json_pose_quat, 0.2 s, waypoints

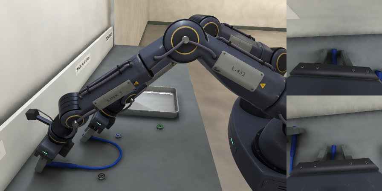R 670 140 866, 58 10 -81, 17 -99 0, 45. L 726 296 866, 50 1 -87, 2 -100 0, 45. Base. Camera 341 737 1358, 19 -87 -45, -97 -24 4
{"right": {"position": [0.670, 0.140, 0.866], "rotation": [0.027, -0.947, -0.080, -0.308], "gripper": 0.045}, "left": {"position": [0.726, 0.296, 0.866], "rotation": [0.002, -0.966, -0.012, -0.257], "gripper": 0.045}, "base": [0.000, 0.000, 0.000]}

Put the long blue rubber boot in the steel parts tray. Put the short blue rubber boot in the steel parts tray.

{"right": {"position": [0.671, 0.140, 0.866], "rotation": [0.027, -0.947, -0.080, -0.309], "gripper": 0.005}, "left": {"position": [0.726, 0.296, 0.867], "gripper": 0.005}}
